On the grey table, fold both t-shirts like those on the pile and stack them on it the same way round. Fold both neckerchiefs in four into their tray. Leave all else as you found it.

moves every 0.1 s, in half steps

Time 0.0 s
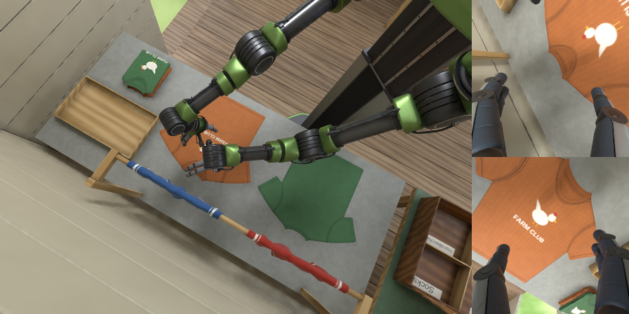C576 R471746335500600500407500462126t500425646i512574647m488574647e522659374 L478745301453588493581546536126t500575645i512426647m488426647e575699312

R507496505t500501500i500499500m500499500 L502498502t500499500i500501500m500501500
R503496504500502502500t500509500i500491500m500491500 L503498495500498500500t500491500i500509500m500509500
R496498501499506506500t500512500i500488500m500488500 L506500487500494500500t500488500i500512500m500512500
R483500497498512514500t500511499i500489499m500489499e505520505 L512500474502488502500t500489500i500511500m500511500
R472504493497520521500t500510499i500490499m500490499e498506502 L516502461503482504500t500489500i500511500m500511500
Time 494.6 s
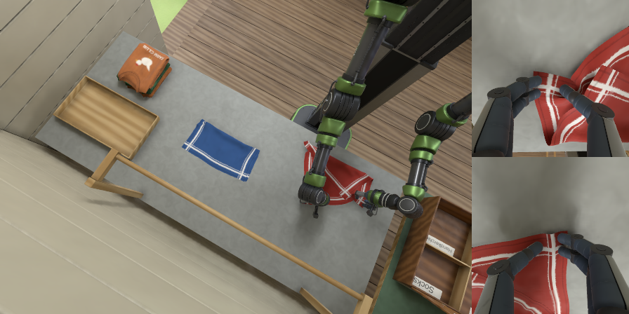C576 R599784270500600500401500513021t500481644i512519645m488518645e602692348 L663783270500600500419500559028t500523645i512478647m488478647e708714340

Rt500502500i500498500m500498500
R501502506 L500500502
Rt500499501i500500501m500500501 Lm500501500
Rt500498501i500501501m500501501
hold
Rt500500501i500499500m500499500 L500500502t500496500i500504500m500505500
Rt500508497i500494498m500494498 Lt500495500i500505500
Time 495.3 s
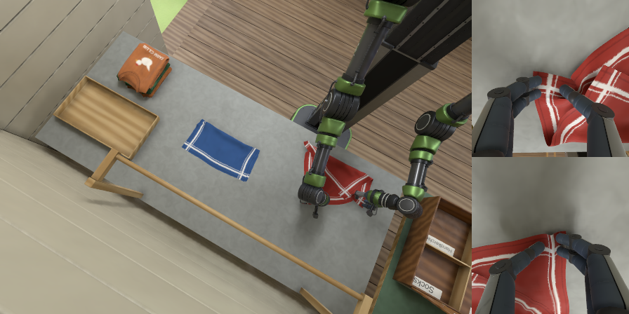C576 R599784270500600500401500513017t500483644i512517646m488516645e602692349 L663783270500600500419500559026t500522645i512479647m488479647e708714340

Rt500516493i500487495m500487495 L500502502i500505500m500505500
Rt500521490i500483494m500483494 Lt500495500i500505500m500505500
R501502504 Lt500495500i500505500m500505500
Ri500490497m500490497 Li500505500m500505500
R501504504t500511495m500489496 Lt500495500i500505500m500505500
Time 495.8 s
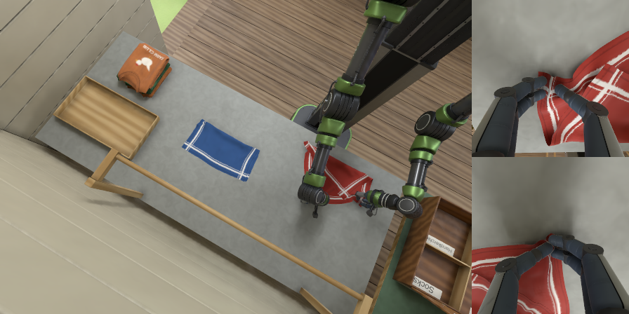C576 R599784270500600500401500513000t500495639i512506642m488506643e602692349 L663783270500600500419500559011t500515645i512487647m488487647e708714340

R500504502t500512495i500490496 Lt500496500i500505500m500505500
R501506504 Lt500496500i500505500m500505500
Rt500513494i500490496m500489496 L500504502t500496500i500505500m500505500
R501504504i500489496 Lt500496500i500505500m500505500
Rm500488495 Lt500496500i500505500m500505500
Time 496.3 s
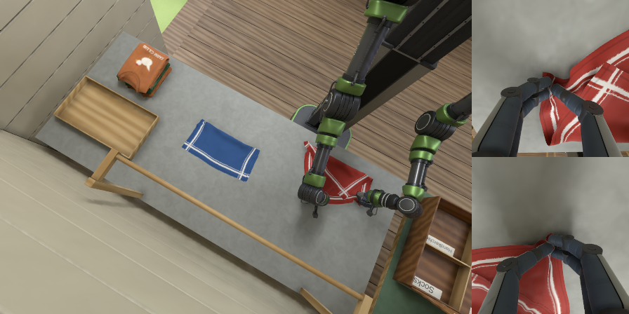C576 R599784270500600500401500513000t500495640i512506643m488506643e602691348 L663783270500600500419500559000t500510645i512493647m488493647e708714340

Rt500513493 L500502502t500501500i500505500m500505500
R501504504 Lt500500499i500506500m500506500
Ri500489495 Lt500490495i500508496m500508496
R501502504 Lt500479490i500514492m500514492
Lt500472485i500519489m500519489
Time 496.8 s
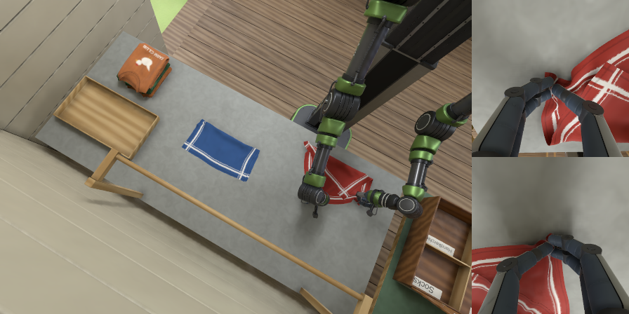C576 R599784270500600500401500513000t500495640i512505643m488506643e602692348 L663783270500600500419500559000t500509645i512497646m488496646e708714340

hold
R501504504 Li500518490
hold
hold
R501502504 L500502500
hold
hold
R501504504
L500502502
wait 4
R501494504 L498494500
R501484504 L498484500
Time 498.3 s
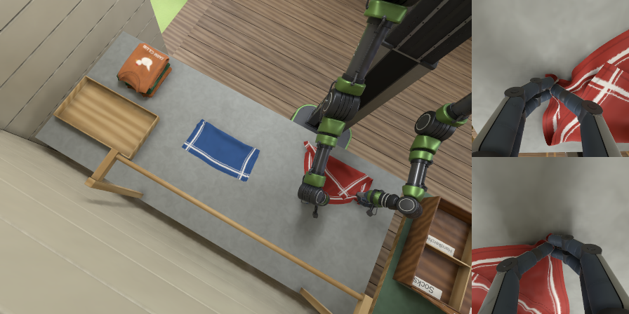C576 R599784270500600500401500513000t500495641i512505643m488506643e602692348 L663783270500600500419500559000t500508645i512497646m488497646e708714340

R500474502t500514493m500487495 L496474499
R500466502 L496466499
R500464502 L496464499
R501464506i500488495m500487494 L498464498
R501466504t500515492 L498466498
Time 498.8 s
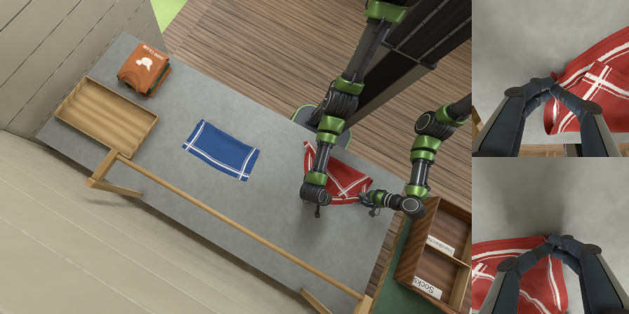C576 R599778270500600500401500513000t500495641i512505644m488506644e603695352 L663777269500600500419500559000t500508645i512497646m488497646e708714340

R500466502 L496468499
R500476502i500488494m500486494
Ri500487494 L498486500
hold
Rm500486493 L500496502
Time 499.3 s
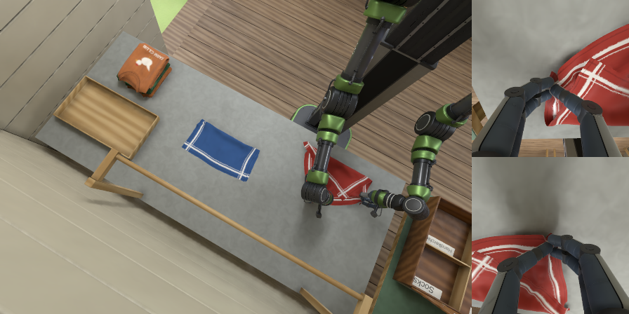C576 R599775270500600500401500513000t500495641i512505644m488506644e603696354 L662774269500600500419500559000t500508645i512497646m488497646e708714339

hold
hold
R496490503 L498490498
R490480504498502502500 L493482495498498500500
R485466507496504503500 L488468488496498503500
R479456508494506503500 L483458483494498503500
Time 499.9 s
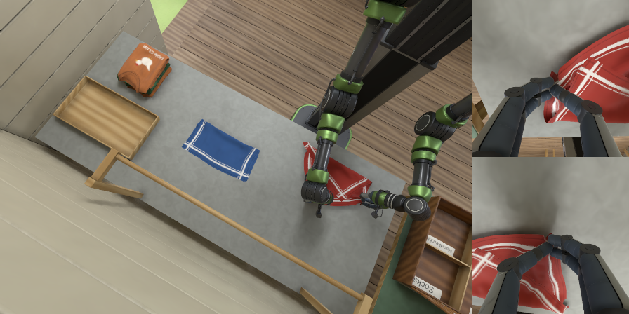C576 R598772270499600499401499515000t500495641i512505644m488506644e603697355 L661771268499600499419500558000t500508645i512497646m488497646e708714339

R475444508494508503500 L478446477492498503500
R471438509492510503500 L474440476492498503500
R469434509492510503500 L471436474493496505500
R467434510493510505500 L471436474493496505500
R467432510493510505500 L471434472493496505500
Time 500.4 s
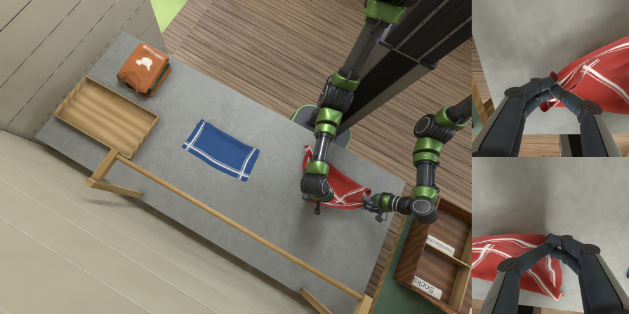C576 R592760272497600494402498521000t500495641i512505644m488506644e603701361 L656760263497600495418500557000t500508645i512497646m488497646e706714336

R467432508493510505500 L471434472493496505500
R469432507492510503500 L469434473493498505500
R467434508492512503500 L469436475493498505500
R467434508492510503500 L467434475493498505500
R467434508492510503500 L468434477493496505500
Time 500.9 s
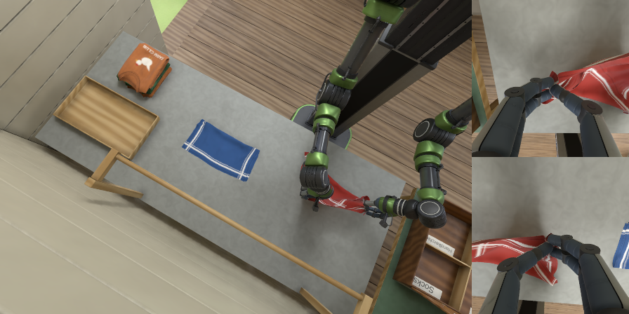C576 R586748273494599490404497528000t500495641i512505644m488506644e602703364 L650748257494599490417500555000t500508645i512497646m488496646e703712331

R469434507492510503500 L466434477493496505500
R469434507492510503500 L466434477493496505500
R468436505492510503500 L466436477493496505500
R468436505492510503500 L464436478492498503500
R466436504492510503500 L464436480492498503500
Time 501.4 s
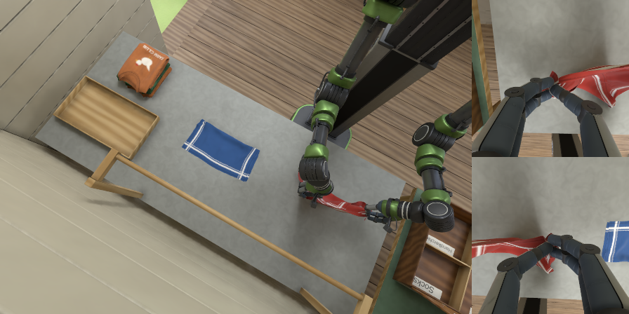C576 R580736273491598485406496534000t500495641i512505644m488506644e600703365 L643736252491598485415500553000t500508645i512497646m488496646e700710325

R466436504492510501500 L464434478493498505500
R468436503492510501500 L464436478493496505500
R470436503492510501500 L464436478493496505500
R472436501492510503500t500516492 L464436478493496505500
R472436501492510503500 L464436478493498505500
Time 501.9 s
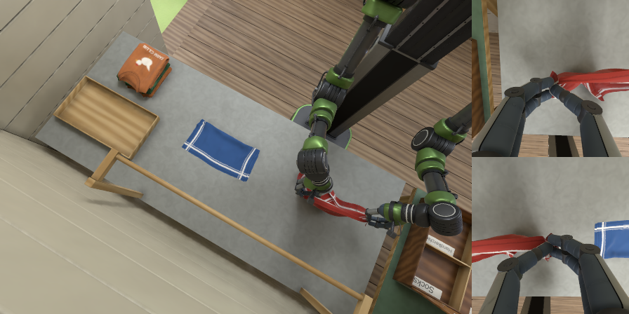C576 R574725273489598481408497540000t500495641i512505644m488506644e597702364 L637725248489597481414500551000t500508645i512497646m488496646e695707319

R471436499490508504500 L465436475493498505500
R471436499490508504500t500516491m500485493 L465436475493500505500
R471436497490508504500i500486493 L467436473493500505500
R471436497490508504500 L465436474491500506500
R471436495490506504500 L465436474491500506500
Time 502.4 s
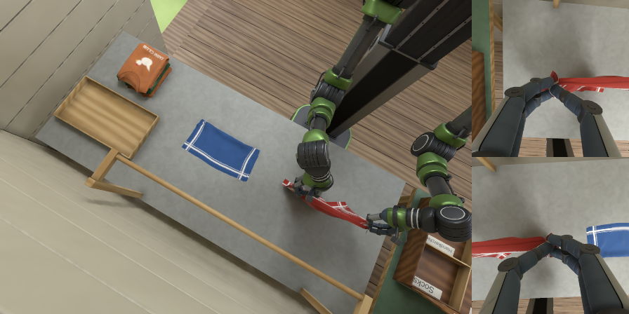C576 R568712272485596476411498545000t500495642i512505644m488506645e595700362 L629712242485596475414500551000t500508645i512497646m488496646e690702312

R472436493490506504500 L465436474491500506500
R472438493490506504500 L467436473491500506500
R472438491490506504500 L467438473
R474442492492506503500 L469440473492500503500
R476446492492506503500 L472446476492500503500
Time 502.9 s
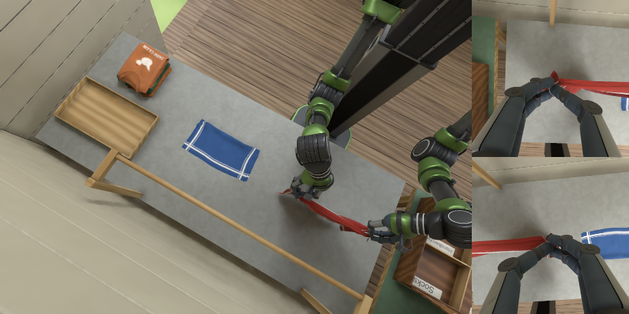C576 R562700270482594471413499549000t500495642i512505644m488506645e591696359 L622700236482594471414500551000t500508645i512497646m488497646e685697306

R481454493494506501500 L476456480492500503500
R485464496494504501500 L481464485
R491476497 L488478492496500503500
L495486497
hold
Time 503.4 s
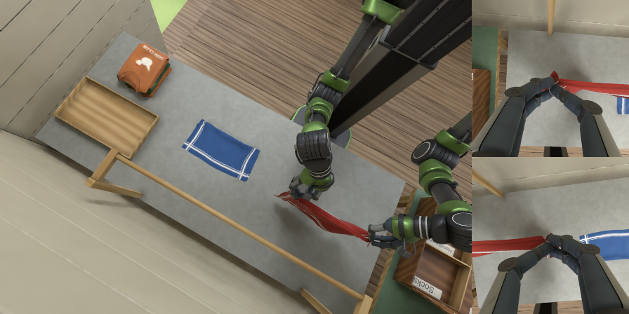C576 R560695269481593468414500551000t500495642i512505644m488506645e589694356 L619695233481593468414500551000t500508645i512497646m488497646e682693302

hold
hold
hold
hold
hold
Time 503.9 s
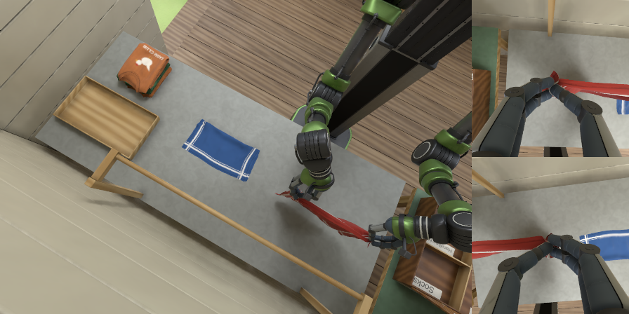C576 R560695269481593468414500551000t500495642i512505644m488506645e589694356 L619695233481593468414500551000t500508645i512497646m488497646e682693302

hold
hold
hold
hold
hold
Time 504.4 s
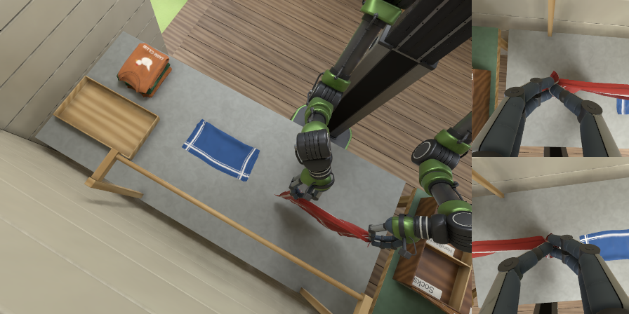C576 R560695269481593468414500551000t500495642i512505644m488506645e589694356 L619695233481593468414500551000t500508645i512497646m488497646e682693302

hold
hold
hold
hold
R495500493 L494500491
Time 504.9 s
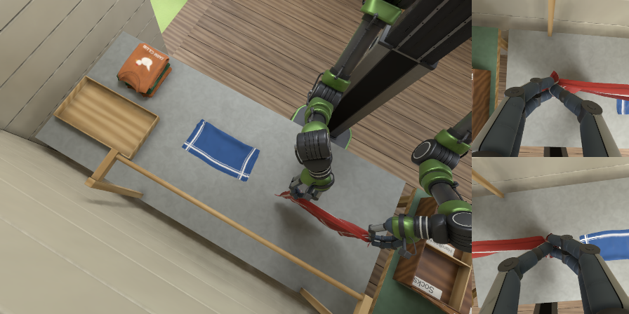C576 R560695269481593468414500551000t500495642i512505644m488506645e589694356 L619695233481593468414500551000t500508645i512497646m488497646e682693302

R486504480498502502500 L488504480
R478512467 L480510465498500500500
R473520460 L475518458
R478530463 L477530461
R483542474498500500500 L485542474
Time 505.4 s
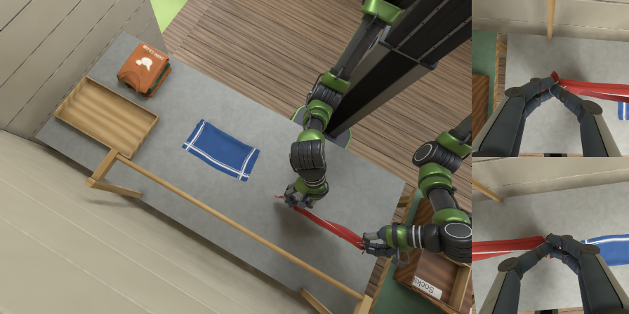C576 R556698262480593468414499551000t500495642i512505644m488506645e587691354 L615698227481593468414500551000t500508645i512497646m488497646e680691300

R495554493 L496554490
R504560510500500500500 L505560507500500500500
R515556528 L517556526502500500500
R525548542502500500500 L525548542
R534542555502500498500 L533540553502500498500
